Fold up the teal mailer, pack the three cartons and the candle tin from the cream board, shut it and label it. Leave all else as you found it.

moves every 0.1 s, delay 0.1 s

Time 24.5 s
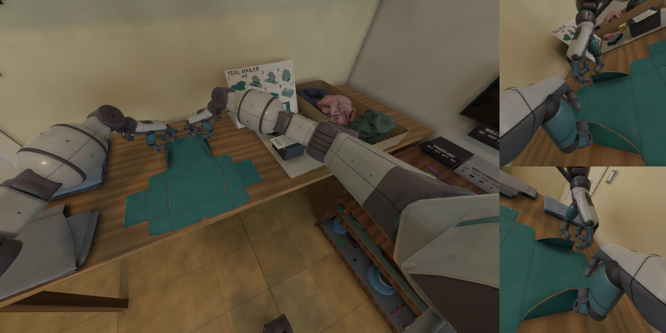C549 R437636413487599502402487518016t525535632i525587635m508554593e561587346 L403635398508599510445513418016t525466633i525412636m508446593e373583262

R495519501501521501500t499496502e506506497 L503519504502480500500t499504501
R497516500501520500500t500497501 L503517502502480501500t500502500
R496515500501518500500t500498500 L503515502501482501500t500501499
R496513500501512500500 L503512503501488500500t501500499
R498511500t501500499 L503511502t501499499
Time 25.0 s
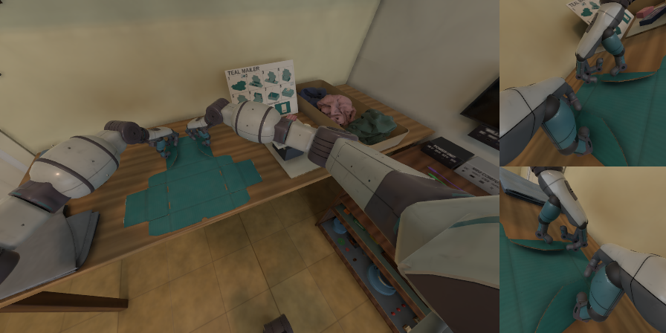C549 R434644413488599506414487549023t523527635i525587635m508554593e563590344 L404644401504599512475513404025t523474636i525412636m508446593e372586258

Lt501498499
R499501499501499500500t502501499 L502501500500501501500t501498499
R498482499500493501500 L502483500500507500500t502498499
R499461499500486501500t502501500 L502462500501514500500t502498500
R504450498500482500500 L499451496501518500500e490476502
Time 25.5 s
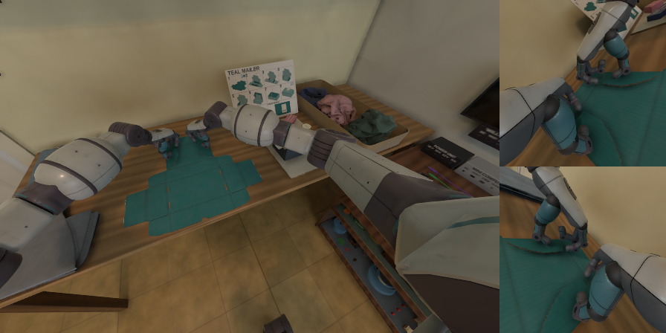C550 R433642412488599506413486548023t524528633i525587635m508554593e564588344 L405642400504599513473513405022t524472633i525412636m508446593e371584258

R510456493500481500500t500501500 L498456488500519500500t501498500
R522472488500481500500t500501500 L492473476499519500500t500499500
R533489485499481499500t499501500e528493500 L488489466499519500500
R540499482499481499500e532497497 L485499459498519500500
R541499481499480499500 L485499457498520500500
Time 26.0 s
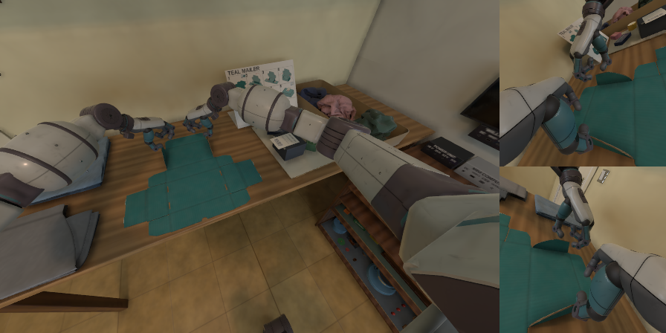C550 R441628408487599504403487521022t525529634i525587635m508554593e571583346 L403628392506599512447513416021t525470633i525412636m508446593e366579254

R541499480499480499500 L485498456498520500500
R541501481498481498500 L485501456498520500500
R540504480498481499500 L485504457498519499500
R540508480498481500500 L486508458498519499500
R537519479498481502500e522507490 L489520459499518497500e493507480
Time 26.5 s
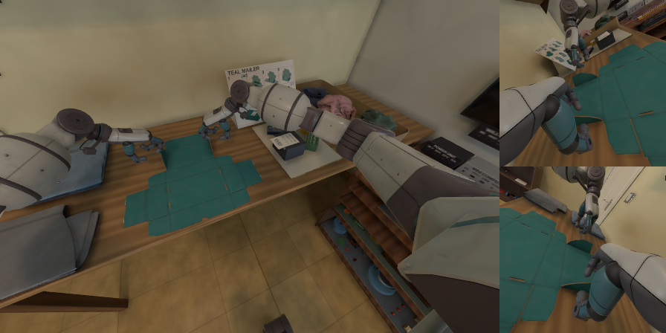C550 R463629397488599499402488485021t524529634i525587635m508554593e588584341 L395628369509599508421512440021t525470634i525412636m508446593e359581239

R532529479498482503500 L493529463501517496500
R525537483498486503500 L495536469501514496500
R516537487498490503500 L498536479500510496500
R509534493 L499534489499506498500
R502530497499498500500 L502530496
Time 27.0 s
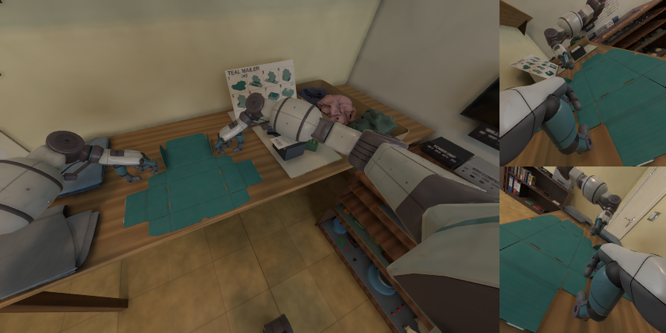C550 R476643389483598494409482462021t524529634i525587635m508554593e594592336 L392643354516598507410517461021t525470634i525412636m508446593e359589233

R493518497e492505500 L507518502
R487508494e491502503 L512508505500500500500
R486505494 L514506506t500501501e502501505
R489505496500500499500 L511505505500500500500
R493504498502500495500 L507504503498500505500
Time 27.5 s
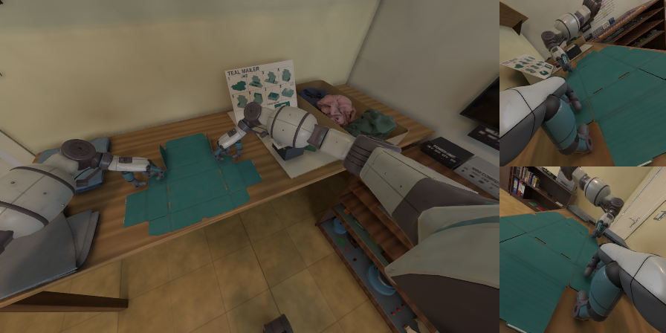C549 R472648387484599494409483462021t524529633i525587635m508554593e591593337 L396648355515599507409517462021t524471632i525412636m508446593e360590235

R493503498503500490500 L507503503495500509500
R494501498505500488500 L507501503494500512500
R494498498505500487500 L506499503494500513500t499498500
R495495497505500486500t500504499 L506496502495501514500t499497499
R495494497505499486500 L506495502495501514500t499496498
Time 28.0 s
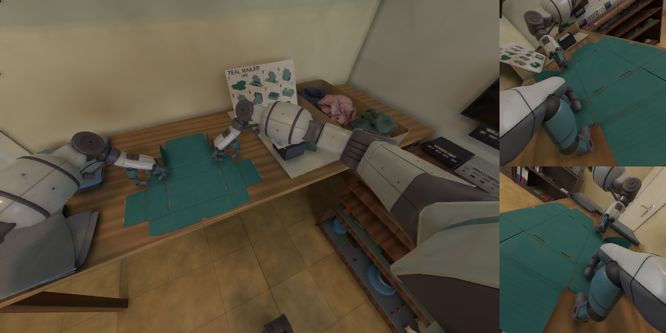C550 R472648387500600500408500462024t524526635i525587634m508554593e587588339 L397648355500600499408500461024t525474635i525413635m508446593e360585239

R494494497505499488500t500505497i500500501 L506494502495500512500t499495497
R494493497504500491500t500506497 L505493502496500509500t499494497
R494491497501500497500t500507496e496491504 L505492502499500503500t499493496
R495490497499500503500t499508496 L506490502501500497500t499492496
R495492498498500505500 L505493502502500495500
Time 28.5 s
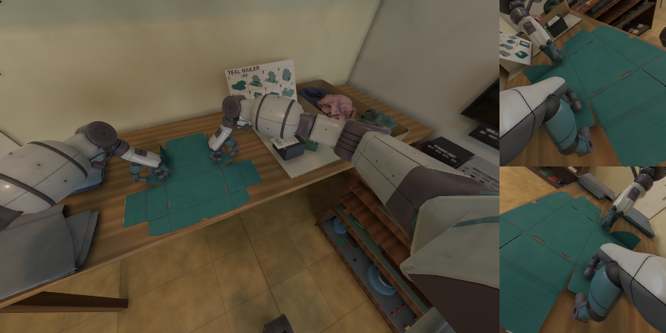C550 R471645386517598507409518462024t525526635i525587635m508554593e582583343 L397645355483598493409482462025t524474635i525413636m508446593e360580244

Rt499509496 Lt499491496
Lt499491496
Rt499509496 L504501502t500491496
R496502498t499509496 Lt500490496
R495498497498500504500t499510496 L505497503501501496500
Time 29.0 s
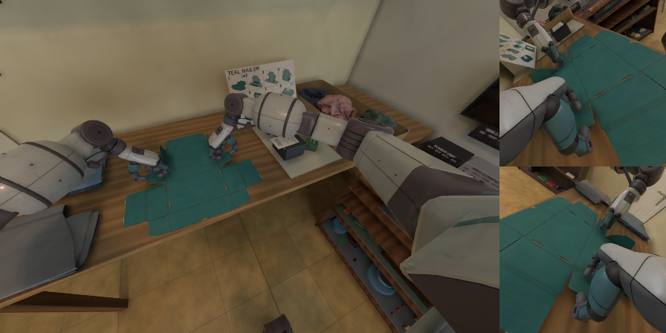C550 R471643386513599505408514462023t524527633i525587635m508554593e583583343 L397643356487599494409486461024t524473634i525413636m508446593e360580243

R494492495496500511500 L507491504504501489500t500489496e499504494
R492487494494500516500 L509487505506501484500t499489495e498506490
R489486493493500516500t500510497 L512486505507501484500
R485488494494504512500 L515488507505497488500t499489496
R483492496497512507500 L515492510503489493500
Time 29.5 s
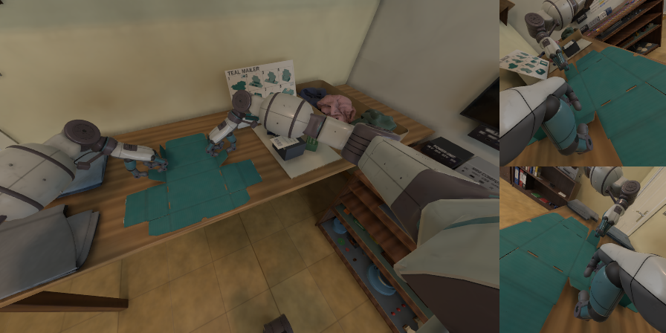C549 R467636385494600498407493463019t522531630i525587635m508554593e588586341 L401636357506600503408506462019t524469630i525413636m508446593e359582240

R482495497499518502500t503506500 L515495512501483497500t499494500
R481497497500520500500t502502501 L515497512500480499500t499499502
R480499497500520501500t502499503e505498499 L515499512500480499500t499502504
R481501498500519504500t501496505 L514501511502480498500t499505505
R482505498500519504500t501494505 L515505511503480497500t499506506
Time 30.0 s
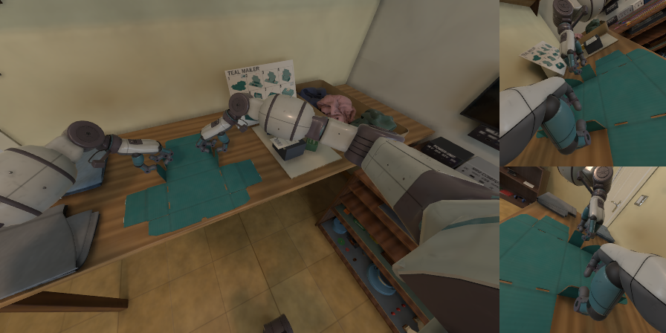C549 R458632383489599500401489495013t526537630i525587635m508554593e591586340 L409632363509599507426511434013t524462629i525413636m508446593e357583236

R481509497500520503500t499493505 L517510511502480498500t499507506
R481515497500520501500t499492505 L516515511501480500500t499509506e500503497
R482520497500520501500t498490506 L514520511501480500500t499511507e501504498
R486521498501520501500t498493503 L510519509502480500500t500507503
R492519498501520501500 L507519505502480500500
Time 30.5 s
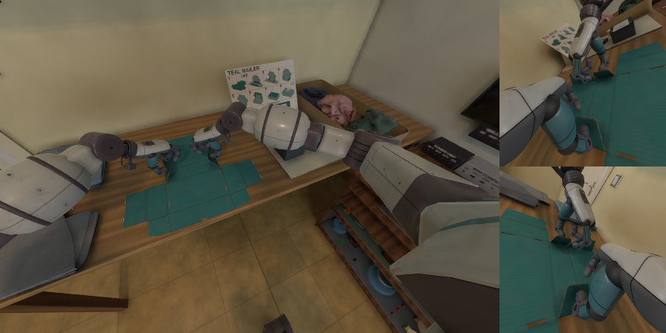C550 R450637381487599502404487526022t525528635i525587635m508554593e590589338 L416637367507599511449513415023t523472636i525413636m508446593e358584234

R497520500501520500500t499499500 L503520502501480500500t500501500
R500520502501520500500t500500499 L499519501501480500500t500500499
R501517503501516500500 L498517501501485501500t501499498
R501513501t500501499 L499513501501492501500t501498498
R500507500t500501499 L500507501
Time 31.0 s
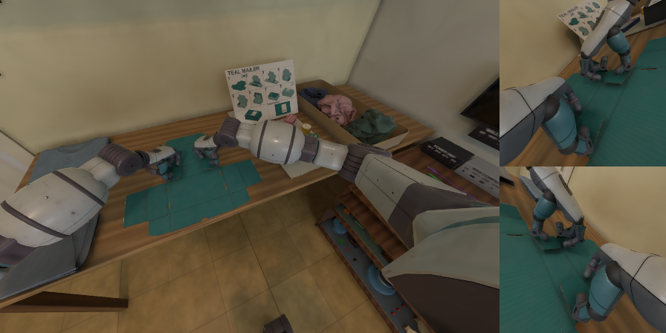C550 R449646382488599506417487553023t524527635i525587635m508554593e588598334 L416646369504599513477513404024t524473635i525413636m508446593e360591232

Rt500502499 L500504500
R499491500501496500500e502491505 L501491500500504500500t501498500
R498468500501489500500e505477512 L502469500500511500500t501498500
R502451497500483501500e509467515 L501452496501517500500
R509451491500480500500 L500451487500520500500
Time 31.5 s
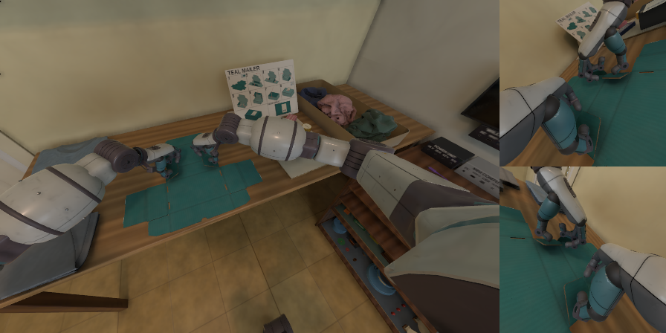C550 R449639382488599507412486546022t524529633i525587635m508554593e589595335 L416639369504599513469514406021t524471633i525413636m508446593e360589232

R520466481499480500500 L498466472499520500500
R533483472499481500500 L496483457499519499500e482482471
R542496465499481499500 L494496445498519499500
R546499462499480499500 L493499441498520500500
R546499461498480499500 L494499440498520500500
